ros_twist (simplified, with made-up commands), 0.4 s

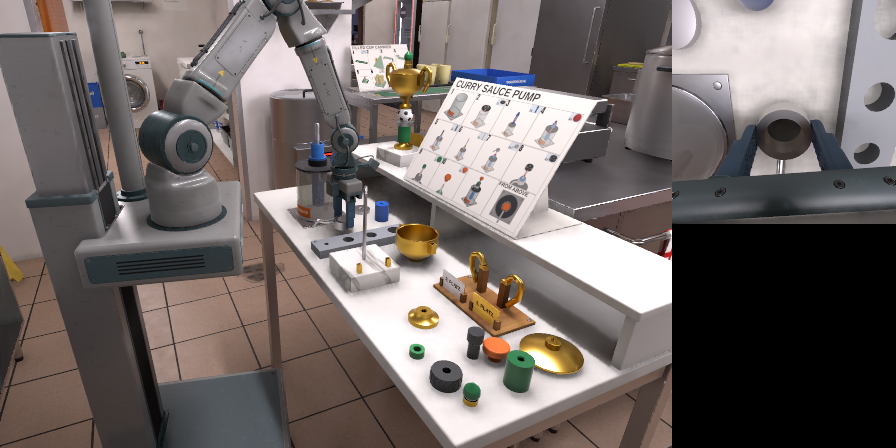R 436 158 35, 0 0 -100, 31 -95 0, 53. Base. Camera 211 -935 527, 17 90 -41, 98 -18 0

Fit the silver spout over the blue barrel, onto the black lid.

twist: {linear: {x: -0.002, y: 0.003, z: 0.215}, angular: {x: 0.01, y: 0.01, z: 0.02}}
gripper: {position: 0.043}
cmd_vel: {linear: {x: 0.000, y: 0.000}, angular: {z: 0.000}}
